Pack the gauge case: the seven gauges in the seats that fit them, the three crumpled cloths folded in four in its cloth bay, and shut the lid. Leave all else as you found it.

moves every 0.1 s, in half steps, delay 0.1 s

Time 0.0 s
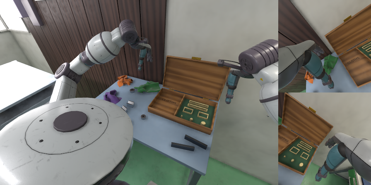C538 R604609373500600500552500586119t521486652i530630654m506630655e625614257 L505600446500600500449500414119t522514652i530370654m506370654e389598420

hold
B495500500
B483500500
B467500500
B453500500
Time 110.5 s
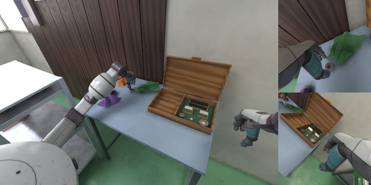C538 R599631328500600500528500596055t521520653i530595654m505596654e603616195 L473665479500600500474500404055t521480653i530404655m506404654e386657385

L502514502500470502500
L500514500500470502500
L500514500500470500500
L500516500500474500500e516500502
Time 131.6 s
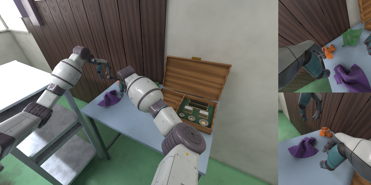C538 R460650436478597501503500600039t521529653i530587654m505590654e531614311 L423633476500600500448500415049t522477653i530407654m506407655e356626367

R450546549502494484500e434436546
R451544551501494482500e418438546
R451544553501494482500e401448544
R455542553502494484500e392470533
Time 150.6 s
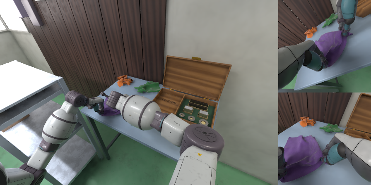C538 R460668416473594520559500581000t521547654i530563655m506560653e545610305 L419678416500600500457500410000t520448653i530439654m504441654e351679310

R505480491 L504480501500502500500
R510464486497500496500 L508462503500504500500
R514456484497500496500 L510452503
R516452482499500494500 L515444504502504498500
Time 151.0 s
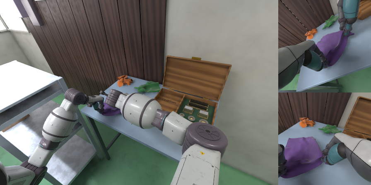C538 R462662413475595519559499581000t521547654i530563655m506560653e547606304 L420671416500600500456500410000t521448653i530439655m504442653e352677315

R517454479499502494500 L516444502501504496500
R519454479501502492500 L518444499503504494500
R519452479501500492500 L520444499503506494500
R519452479503500492500 L520446499503506494500
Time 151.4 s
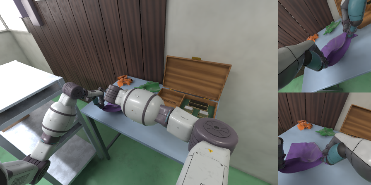C538 R465653410479596520560496580000t521547654i530563655m506560653e550601303 L423661416503600502453503412000t521448653i530439655m504442653e353675319

R521454479503500492500 L522446499503506494500
R522454481501500492500 L522446501505504493500
R519454479501500492500e517476492 L520446501503504494500e524492525
R519452479503502492500 L520446499503506492500
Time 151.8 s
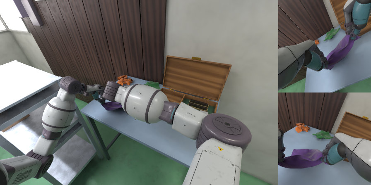C538 R470644405485596522559491580000t521547654i530563655m506560653e555595302 L428650416508600505450508414000t521448653i530439655m504442653e356673325

R521454479503502492500 L520446499503506492500
R519454479501500492500 L522446499505506493500
R519454479501500492500 L520448499505504493500
R519454479503502492500 L520448499503504494500
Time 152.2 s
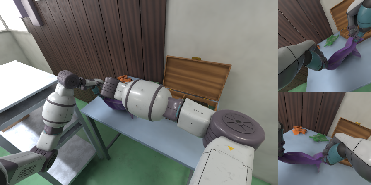C538 R475633401491597524559485579000t521547654i530563655m506560653e559587299 L433637416514599508447514416000t521448653i530439655m504442653e361670332

R522454481503502492500 L520446499503506494500
R520454481501500492500 L522446501503506494500
R519454479501500494500 L520446501505506491500
R519454479503500494500 L520448499503506492500
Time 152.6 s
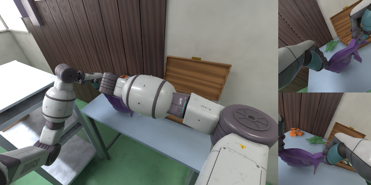C538 R479623396496596526559481579000t521547654i530563655m506560653e563581297 L438626417519598509445519419000t521448653i530439655m504442653e365666338

R521454479503502492500 L520446499503504494500e528484528
R519452479503500492500 L520446499505504493500
R520454481501500492500 L520448499505506493500
R516464484501500494500 L516458500503504494500
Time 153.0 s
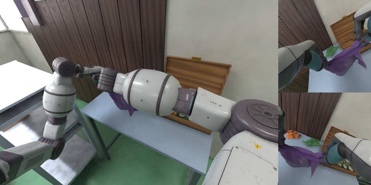C538 R483615393501596529558476578000t521547654i530563655m506560653e565576295 L442616416524596511443523421000t521448653i530439655m504442653e369663342

R512472488501502494500 L512468500501502496500
R507488493 L506486501
L500494502
hold
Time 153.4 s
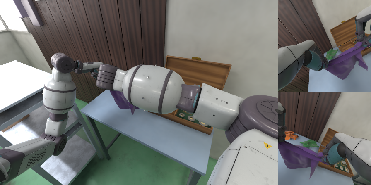C538 R485610391504595529557474577000t521547654i530563655m506560653e566572293 L444611416526596512443525422000t521448653i530439655m504442653e372661346

hold
hold
hold
hold
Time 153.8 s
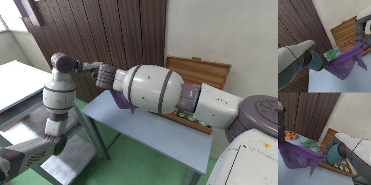C538 R485610391505596529558474577000t521547654i530563655m506560653e566572293 L444611416526596512443525422000t521448653i530439655m504442653e372660346

hold
hold
hold
hold
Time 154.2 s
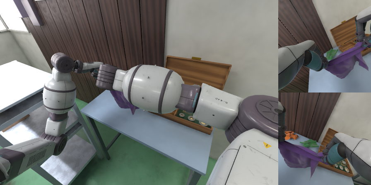C538 R485610391505596529558474577000t521547654i530563655m506560653e566572293 L444611416526596512443525422000t521448653i530439655m504442653e372660346

hold
hold
hold
hold
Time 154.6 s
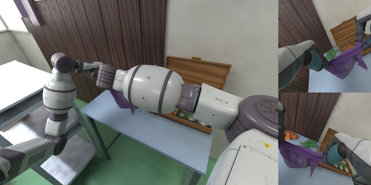C538 R485610391505596529558474577000t521547654i530563655m506560653e566572293 L444611416526596512443525422000t521448653i530439655m504442653e372660346

hold
hold
hold
hold
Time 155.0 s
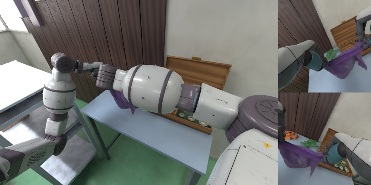C538 R485610391505596529558474577000t521547654i530563655m506560653e566572293 L444611416526596512443525422000t521448653i530439655m504442653e372660346

hold
hold
hold
hold
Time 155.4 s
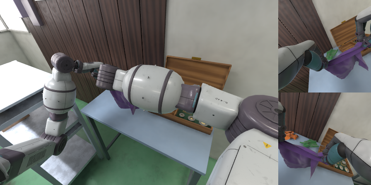C538 R485610391505596529558474577000t521547654i530563655m506560653e566572293 L444611416526596512443525422000t521448653i530439655m504442653e372660346

hold
hold
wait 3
R502500502500504502500 L500502502
R505500505501508504500 L503502504
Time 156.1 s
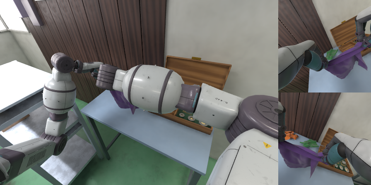C538 R485610391504596529558474577000t521547654i530563655m506560653e566572293 L444611416526596512443525422000t521448653i530439655m504442653e372660346

R505500507501514508500 L503502508
R506502511501518510500 L503500510500498498500
R506502511499520510500 L504502512
R508502511499522510500e488496512 L505502509500498498500
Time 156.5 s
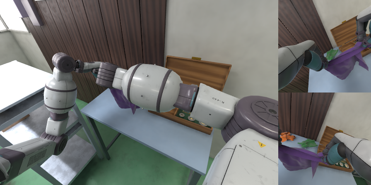C538 R486610393501596529568478570000t521547654i530563655m506560653e564574295 L445611418527596512444526422000t521448653i530439655m504442653e373660346

R508500511501522510500e489478510 L505502509500498498500
R508500511501520510500e489478510 L505500509500498498500
R508500511501520510500e489476510 L505502509498498498500
R508502511501522510500e489474510 L505502509
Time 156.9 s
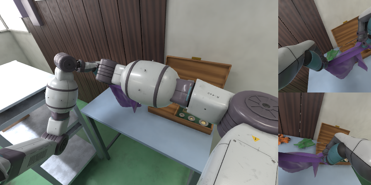C538 R488611395499595530578483560000t521547654i530563655m506560653e563571297 L446611420528595511445526421000t521448653i530439655m504442653e374660347

R508500513501522510500e491478507 L505502509500498498500
R506500511502520512500e489494510 L505502509500496498500
R508500511502520512500e491488507 L505500509
R508502511501520510500e489478508 L505500509
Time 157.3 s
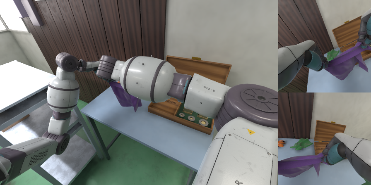C538 R489611397495595531587489547000t521547654i530563655m506560653e561567299 L447612422529595511447526419000t521448653i530439655m504442653e375660347

R508500511501522510500e485480510 L505498509500498498500
R506502511499520510500e487494510 L505502509
R508502511499520510500e487490510 L505504509500498498500
R508500511502520512500e487476508 L505500509500498498500
